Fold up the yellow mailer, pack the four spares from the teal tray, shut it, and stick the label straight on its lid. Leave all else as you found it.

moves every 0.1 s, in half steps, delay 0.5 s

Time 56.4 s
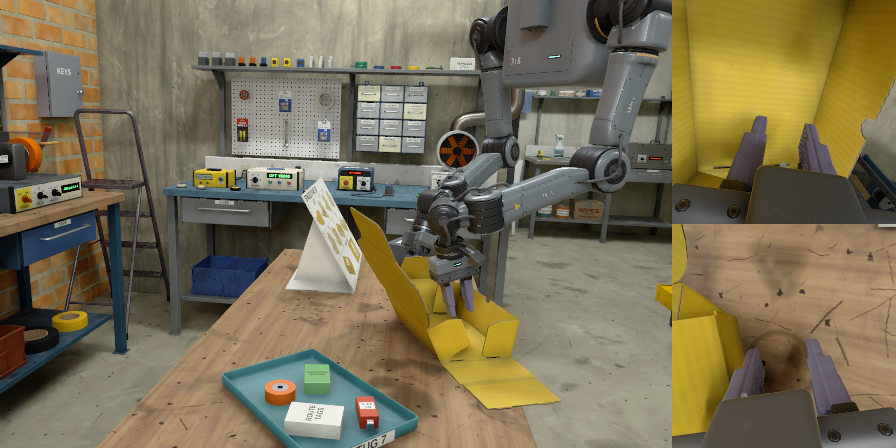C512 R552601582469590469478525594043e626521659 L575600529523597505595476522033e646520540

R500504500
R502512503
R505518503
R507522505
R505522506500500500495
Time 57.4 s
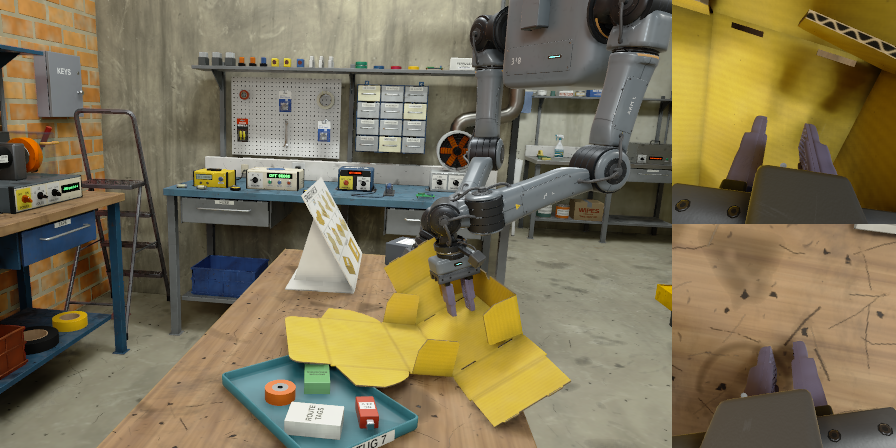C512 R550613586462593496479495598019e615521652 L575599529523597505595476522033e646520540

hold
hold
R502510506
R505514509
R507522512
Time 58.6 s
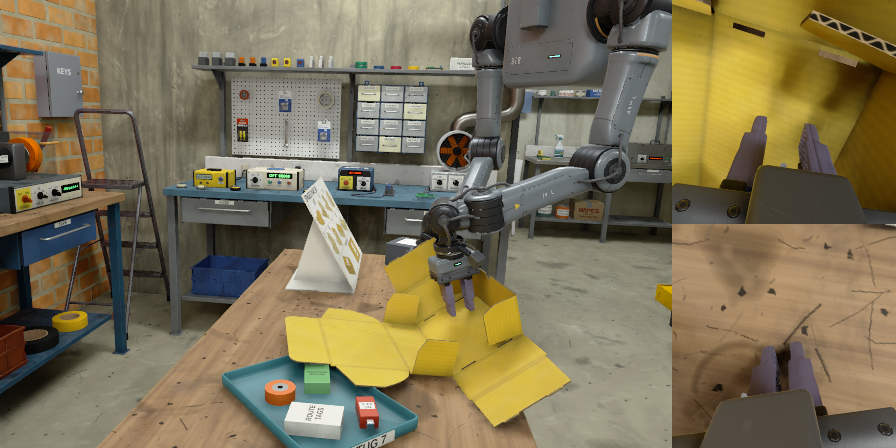C512 R550614586462592495479497598014e616521652 L575599529523597505595476522033e646520540

R517546522
hold
hold
R515530519506500498500 L496500485505508503500
R511512514505500496540 L487498467509512508500
R511486507503500495540 L488498446516508510500
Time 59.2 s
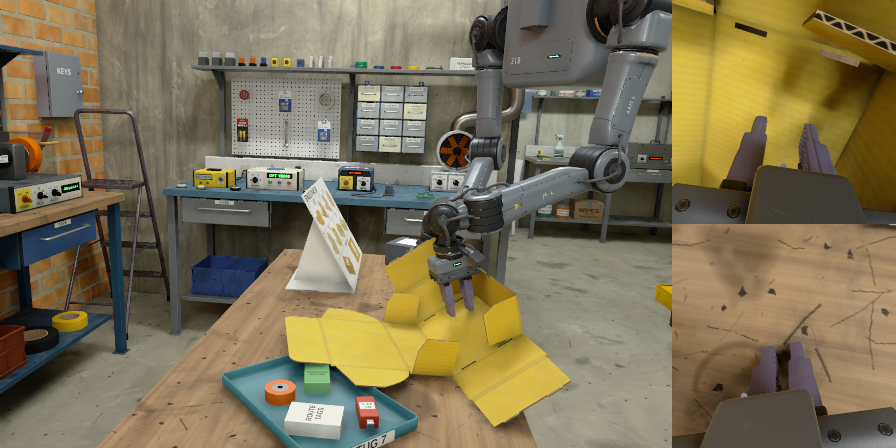C512 R550614586461592494479498598014e617521653 L574599529523597505595476522033e646520540

R508456501502500493540e499500518 L496500430523504510500
R503424495502500486540 L499500417527500512500
R507410499504500476540 L500504419525498513500
R518408506506498472540 L505522448514498515500
R519408508506498472540 L509538475503498513500
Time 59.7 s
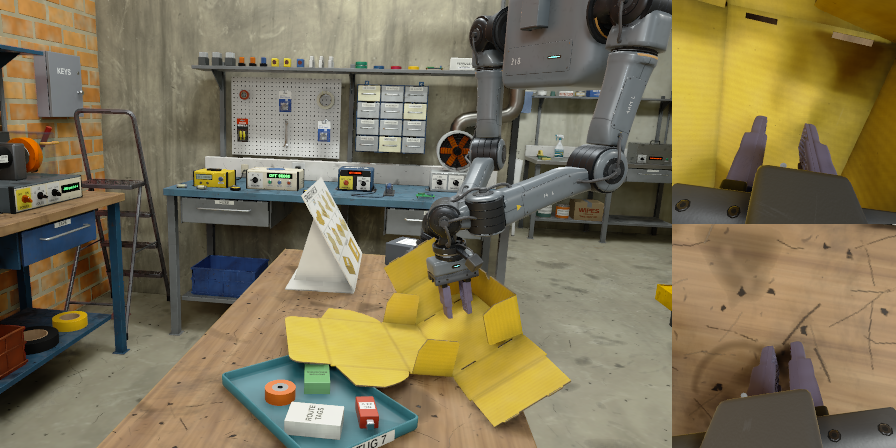C512 R550614586461592493479498598015e617522654 L572599525520598507596479517033e644520539

R517406509505500471500 L513546495498498514500e528506496
R516410508505500471500 L516544498497498515500
R513426507506500475500 L514538502497498512500
R509448505505500483500 L511532501497498510500
R504472502503500490500 L506524501498498507500
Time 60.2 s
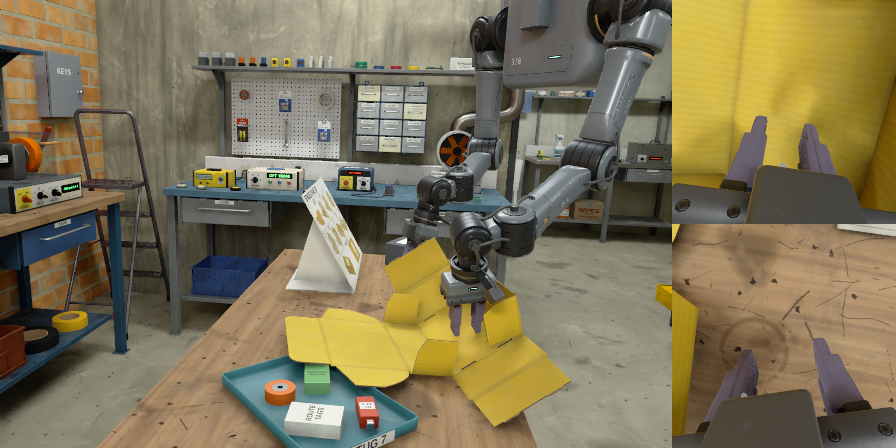C512 R554592587479598496478499598056e616522659 L572602506508596527599488513033e636518533

R503492500 L506518501
L503512500
L501510502
L502512503
hold
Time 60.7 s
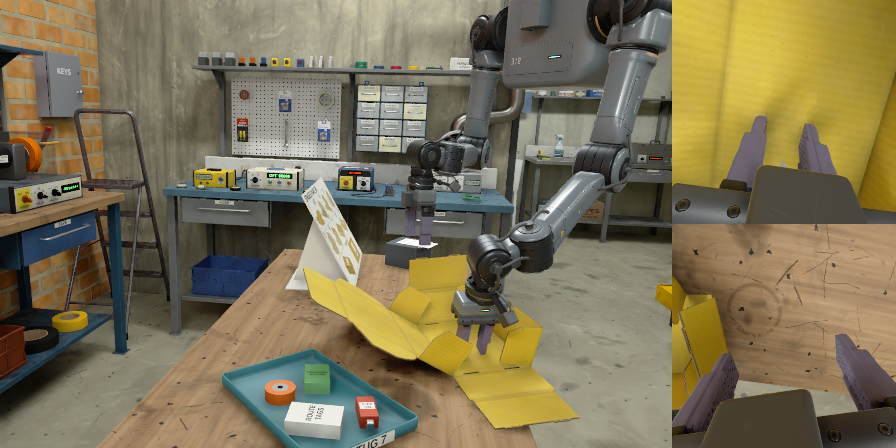C512 R558573589499600500478500597094e607521661 L576612505497597525599499514033e643519532

hold
hold
hold
R497498500
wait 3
L501510507
L500508513
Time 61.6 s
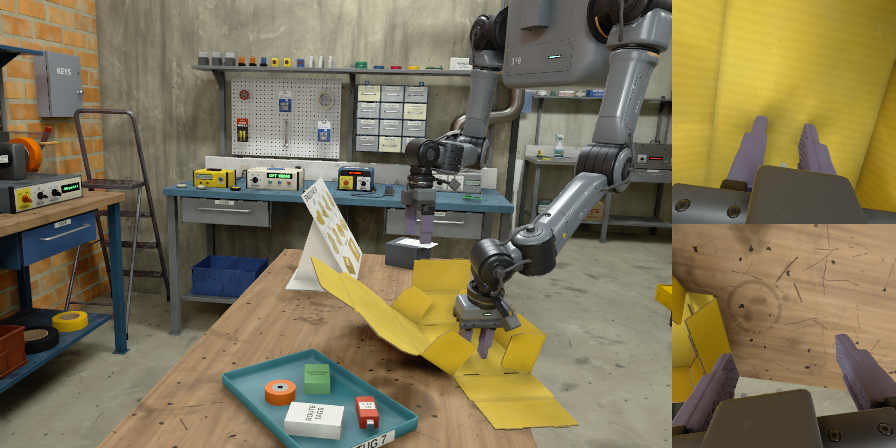C512 R558573589500600500478500598094e606521661 L576614505496597525599500515032e644519532

L495506526
R500500500500500500476 L492508539503498500500
R504500492 L489508547
R508502478 L488508553502498499500
R511502469 L487508558502496499500
R511500466 L485508562
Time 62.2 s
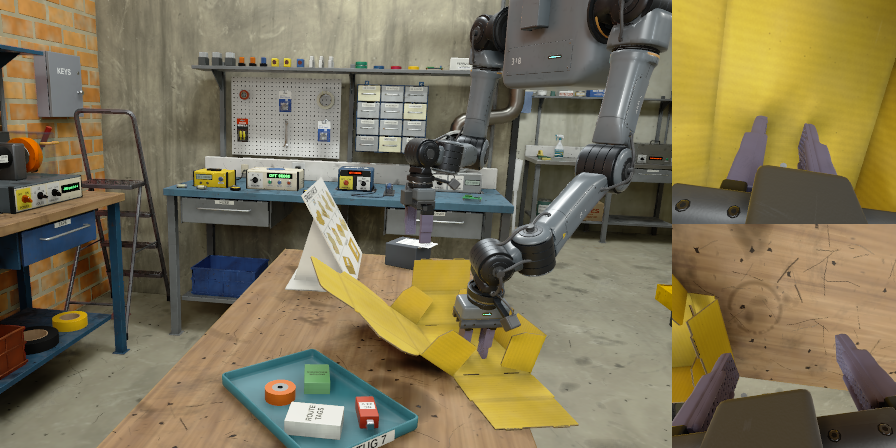C512 R558573588500600500478500597094e606521661 L576614506496597524599500515032e644519532

R513500465 L485508565503498500500
R514502466 L485508568503498500500
R514502466 L486508569502496499500
R513502467 L485508565
R511500469 L487508561503498500500
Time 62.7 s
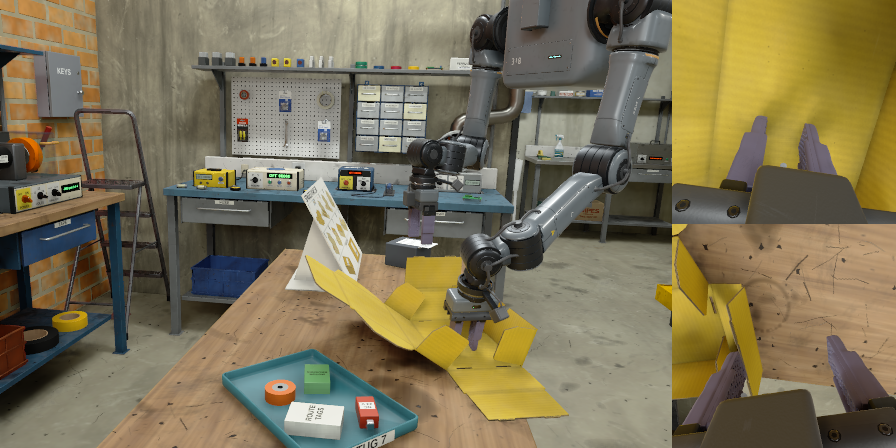C512 R559573584500600500478500598072e605521658 L573614516496597524599500517033e645520537

R509500473 L489508554503498500500
R506500485 L490508549
L492508542503498500500
L493508531503498500500
L497508522
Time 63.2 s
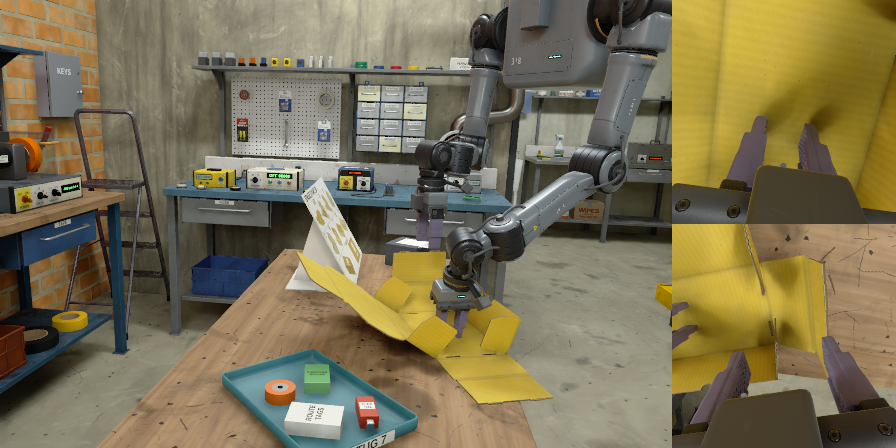C512 R562573574500600500478500597070e603521650 L569614530495597524598500520033e646520543

L500508516e496500511
hold
hold
R501500502
hold
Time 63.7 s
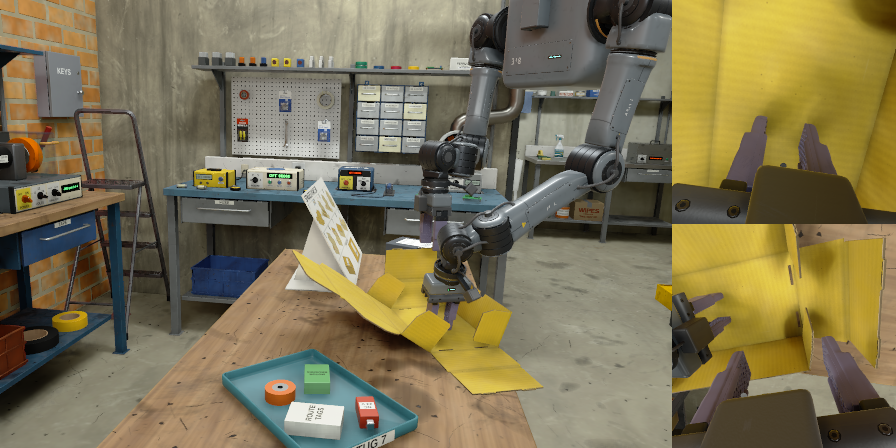C512 R564573569500600500478500598070e603520647 L565614541494597524598500522033e646520546

hold
Re511502507
hold
Re516502508
hold
Re515502503
R500502500500500500480
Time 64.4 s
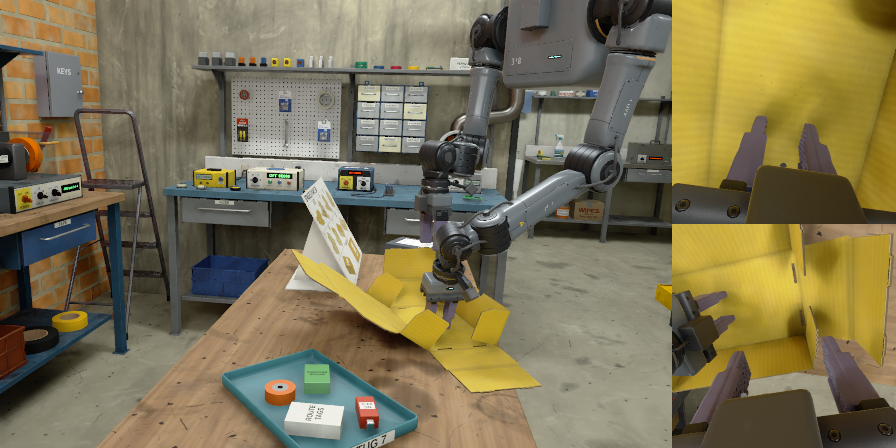C512 R564573569500600500478500598070e603520647 L565614543494597525598500522033e646520548

R501518494 L502506503506500501500
R499536483 L502506503511500501500
R498556471500498500500 L501506502515500503500
R498570461 L501506502515500503500
R499582470500498500500e490492467 L501506502515500503500
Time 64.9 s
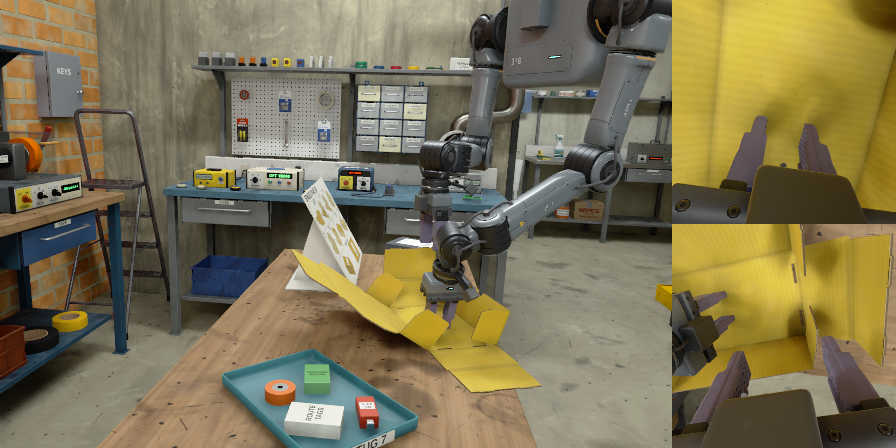C512 R564573569500600500478500598070e607521649 L565614543494597525598500522033e646520548

R500588484e489494476 L501506502512500503500
R503594500e494494479 L502506503508500501500
R504594505
R502578509498500501500
R503556508
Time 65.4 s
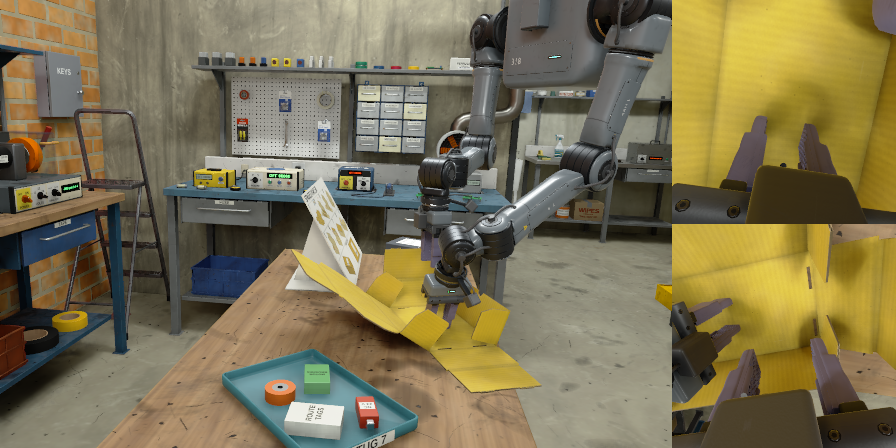C512 R564585563501600500477500597050e607520642 L565613543492594533598500522033e643520549

R503536508e488496497
R503520508e488500504
R504516512
R506516511
R504516512
